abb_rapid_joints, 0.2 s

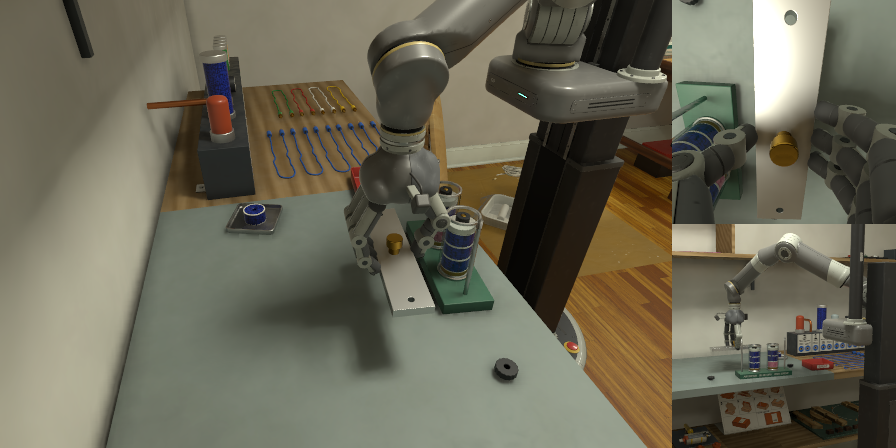R joints -62 55 -39 79 18 70 4, 570 401 135, -1 -1 -100, 99 -12 -1, 53, tips 0 -39 176, 30 37 178, 0 37 178, -30 38 178. Torso joints 869. Base. Camera 781 907 548, -19 -81 -56, -97 23 -1
MoveAbsJ [-62.0,55.4,-39.0,78.9,17.6,70.0,3.7], vmax, fine, tool0;
g_MoveTo 53.0;
Set_thumb [0.0,-38.8,175.8];
Set_index [30.3,37.4,178.3];
Set_middle [0.0,37.5,178.2];
Set_ring [-30.3,37.5,178.2];
Set_torso [869.2];
Set_base [0.0,0.0,0.0];

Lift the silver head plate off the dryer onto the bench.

MoveAbsJ [-59.9,62.7,-36.9,70.4,19.5,69.3,6.5], vmax, fine, tool0;
g_MoveTo 37.9;
Set_thumb [0.0,-13.2,168.7];
Set_index [30.3,23.4,175.3];
Set_middle [0.0,23.0,175.2];
Set_ring [-30.3,23.5,175.2];
Set_base [-0.1,0.0,0.0];
